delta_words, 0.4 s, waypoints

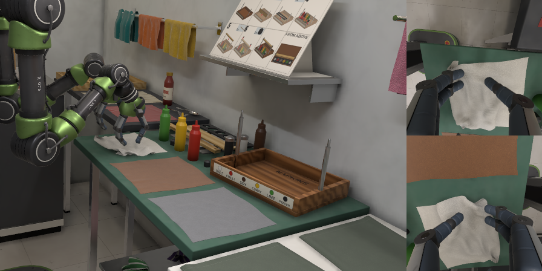R -204 477 1472, 0 100 0, -85 0 -53, 37, tips 0 -28 146, 12 27 147, -12 26 147. L -305 477 1633, 0 100 0, 85 0 53, 36, tips 0 27 146, 12 -26 147, -12 -26 147. Base. Camera 532, 3 28 96, 100 -10 0

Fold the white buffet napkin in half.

R right 11 down 20 away 21 ccw 2 open 1t500500500i500500500m500500500 L right 13 down 20 near 4 ccw 2 open 1t500500500i500500500m500500500 B500500500
